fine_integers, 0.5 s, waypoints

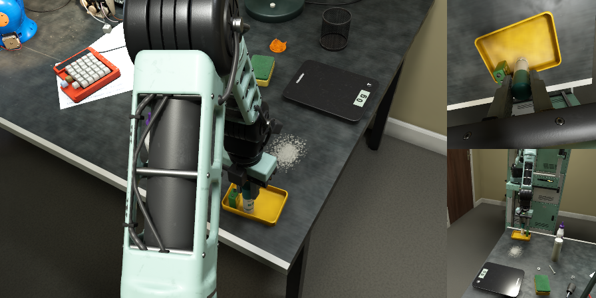R 642 37 84, 0 0 -100, 0 -100 0, 23. Camera 194 -252 885, 50 38 -78, 52 -85 -8
64228,3696,8355,-31397,7,58,2346

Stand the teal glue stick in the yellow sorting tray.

64202,3732,8124,-31395,2,49,5046
